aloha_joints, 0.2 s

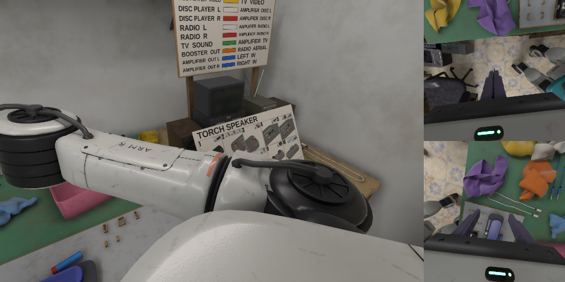R joints 95 2 -83 47 -91 98 -10, 585 -40 193, 0 0 -100, 82 -57 0, 84. L joints 96 51 -78 105 -82 105 17, 437 244 227, 0 0 -100, -63 -78 0, 2. Torso joints 374. Base. Head -73 31. Camera 97 -86 546, 24 -82 -52, -96 -29 0
[1.676, 0.894, -1.356, 1.840, -1.423, 1.840, 0.291, 0.02, 1.659, 0.043, -1.454, 0.819, -1.588, 1.717, -0.181, 0.65, 0.374, 0.000, 0.000, 0.000, -1.281, 0.542]

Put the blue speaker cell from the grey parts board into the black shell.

[1.675, 0.896, -1.355, 1.843, -1.424, 1.838, 0.291, 0.00, 1.660, 0.040, -1.455, 0.815, -1.589, 1.719, -0.182, 0.65, 0.374, 0.000, 0.000, -0.110, -1.281, 0.542]
